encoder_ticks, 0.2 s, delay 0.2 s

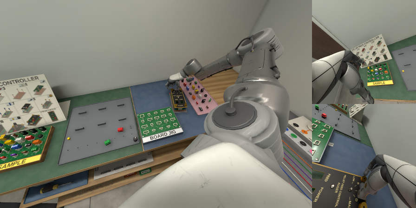R joints 56 90 -105 81 -4 28 80, 549 -570 58, 0 0 -100, 81 59 0, 14, tips 16 29 122, 18 72 124, 7 47 80, -11 44 71. L joints 51 73 -16 127 73 -99 54, 579 344 418, 0 0 -100, -100 0 0, 104, tips 9 10 133, 25 -112 135, 6 -113 135, -11 -113 131. Torso joints 827. Base. Head -39 48. Camera 115 -51 643, 51 -42 -75, -63 -77 0
2680,3072,859,2964,2001,2367,2963,14,16,29,122,18,72,124,7,47,80,-11,44,71,2631,2883,1863,3489,2876,921,2662,104,9,10,133,25,-112,135,6,-113,135,-11,-113,131,827,0,0,2048,1601,2598

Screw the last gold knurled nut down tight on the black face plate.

2717,2906,842,2612,1857,2884,2617,14,16,30,122,18,72,124,7,47,80,-11,44,71,2631,2884,1864,3489,2876,921,2662,104,9,10,133,25,-112,135,6,-113,135,-11,-113,131,827,0,0,2048,1602,2598
